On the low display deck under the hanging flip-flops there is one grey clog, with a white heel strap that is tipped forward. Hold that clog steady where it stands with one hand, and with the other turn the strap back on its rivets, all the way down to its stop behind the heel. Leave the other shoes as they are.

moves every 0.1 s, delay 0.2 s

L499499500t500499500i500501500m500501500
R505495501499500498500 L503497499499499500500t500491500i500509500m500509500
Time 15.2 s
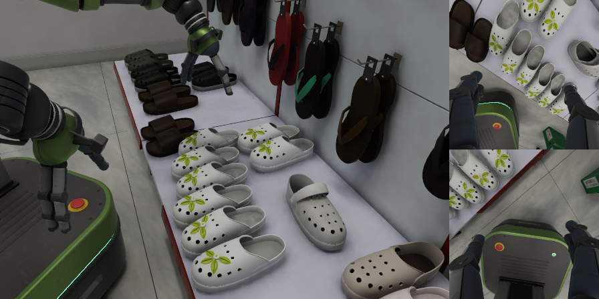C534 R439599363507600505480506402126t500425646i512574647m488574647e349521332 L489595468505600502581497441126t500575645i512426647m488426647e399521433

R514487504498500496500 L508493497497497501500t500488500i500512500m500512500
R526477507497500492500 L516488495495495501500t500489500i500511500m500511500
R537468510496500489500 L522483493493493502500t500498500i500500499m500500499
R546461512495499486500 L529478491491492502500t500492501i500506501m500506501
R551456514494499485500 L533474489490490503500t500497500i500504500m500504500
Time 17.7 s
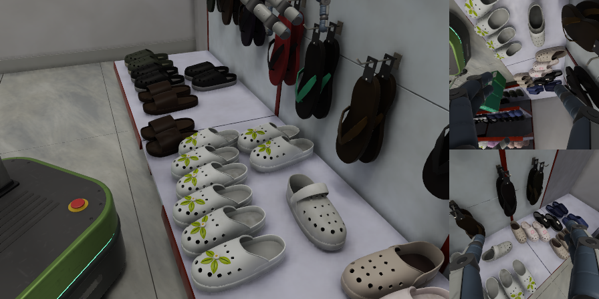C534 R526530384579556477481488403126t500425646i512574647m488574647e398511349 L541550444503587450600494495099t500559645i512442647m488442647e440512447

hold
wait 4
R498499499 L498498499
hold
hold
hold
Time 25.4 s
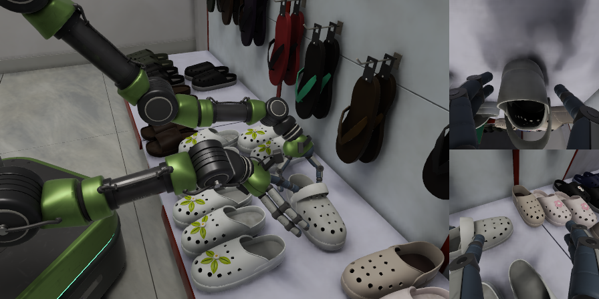C534 R542633389580557484490486401126t500425646i512574647m488574647e414597353 L558669446506586450600494502099t500559645i512442647m488442647e457599450

L500504498
hold
hold
hold
Lt500495500i500504500m500504500
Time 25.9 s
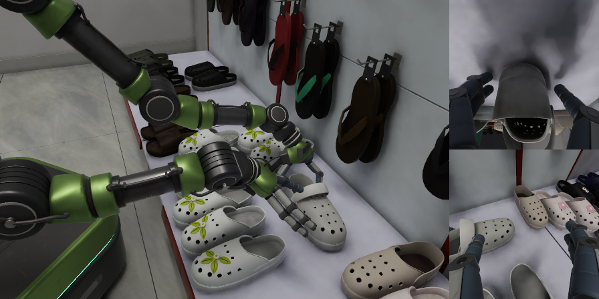C534 R544634390580557485492486401126t500425646i512574647m488574647e416595353 L558672445506586450600494502099t500559645i512442647m488442647e457599450

Lt500487500i500512500m500512500
Lt500487500i500512500m500512500
Lt500487500i500512500m500512500
Lt500488500i500512500m500512500
Lt500492500i500512500m500501500
Lt500496500i500502500m500503500
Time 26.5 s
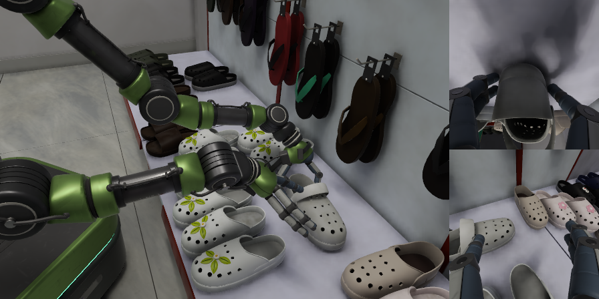C534 R544634390580557485492486401126t500425646i512574647m488574647e416595353 L558672445506586450600494502073t500545645i512455647m488454647e457599450

Lt500488499i500507500m500509500
Lt500480497i500513499m500515499
Lt500478496i500516498m500516498
Lt500478496i500517498m500518498
hold
L499499500500500500500t500479497
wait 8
L495499498500498500500
L490499495500497500500
L484498493500495500500
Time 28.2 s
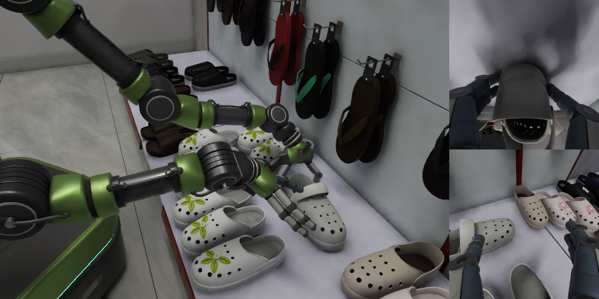C534 R544634390580558485492486401126t500425646i512574647m488574647e416595353 L558672445506586450600494502069t500542645i512456647m488455647e457599450

L479498491500494499500
L477498490500493499500
L477498490500493499500
L479499491500494500500
L481499492500495500500
